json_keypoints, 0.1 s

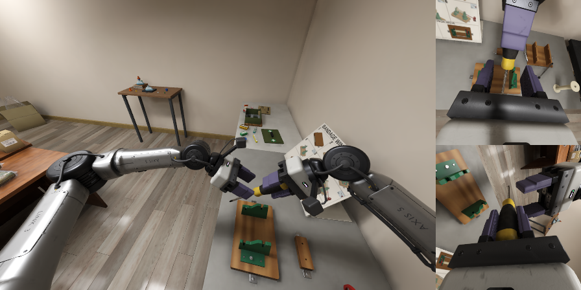R 531 31 315, -19 68 -71, -14 69 71, 31. L 515 93 304, 18 -86 -47, -97 -23 5, 52. Base. Head 29 37. Camera 236 41 653, 70 38 -60, 48 -88 0
{"right": {"points": [554.1, -50.3, 400.0, 534.7, 13.7, 297.2, 527.4, 49.0, 333.2]}, "left": {"points": [493.0, 196.9, 360.8, 480.0, 85.1, 305.7, 550.0, 101.8, 302.3]}, "base": [0.0, 0.0, 0.000], "head": [0.500, 0.645]}

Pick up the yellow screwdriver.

{"right": {"points": [552.8, -43.7, 401.4, 531.9, 29.9, 308.4, 528.7, 43.8, 322.3]}, "left": {"points": [473.9, 231.2, 385.8, 465.9, 125.2, 319.7, 535.1, 145.2, 318.4]}}
